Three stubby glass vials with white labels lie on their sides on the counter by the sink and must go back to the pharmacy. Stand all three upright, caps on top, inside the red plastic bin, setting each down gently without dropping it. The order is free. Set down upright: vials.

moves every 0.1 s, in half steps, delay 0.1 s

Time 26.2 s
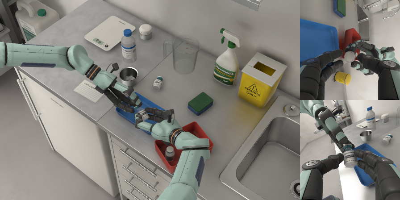C552 R493769445439533572579539548028t500474676i515519678m485529678e504709319 L483764454577550461538414465037t500531676i515471678m485471678e354700446

L507504497
hold
L500500500
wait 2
Lt500498500i500502500m500503500
Lt500496500i500504500m500504500
Lm500504500
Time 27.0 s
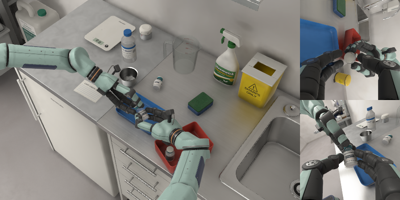C552 R493769445440533572579539548028t500474676i515519678m485529678e504709319 L485765454578550461537414465035t500530676i515472678m485472678e355700446

Lt500496500i500504500m500504500
Lt500496500i500504500m500504500
Lt500496500i500504500m500504500
Lt500496500i500504500m500504500
Lt500496500i500504500m500504500
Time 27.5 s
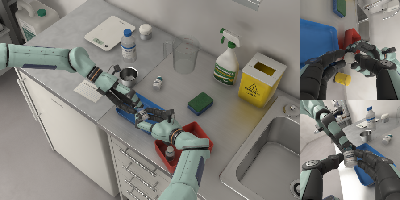C552 R493769445440533572579539548028t500474676i515519678m485529678e504709319 L485765454578550461537414465023t500523676i515478678m485478678e355700446

Lt500496500i500504500m500504500
Lt500501500i500499500m500505500
Lt500499500i500501500m500502500
Lt500494498i500504499m500504498
Lt500489496i500508497m500507496
Lt500489496i500508497m500509496
Lt500490496i500509497m500510497
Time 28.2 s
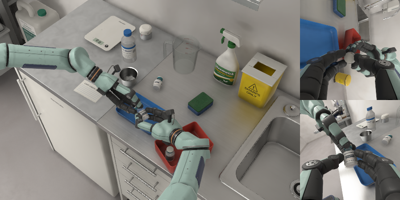C552 R493769444440533572579539548028t500474676i515519678m485529678e504709319 L485765454578550461538414465017t500520676i515480678m485481678e355700446

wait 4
L502498499
hold
hold
Rt500506499i500495499m500495499
Rt500501500i500499500m500499500
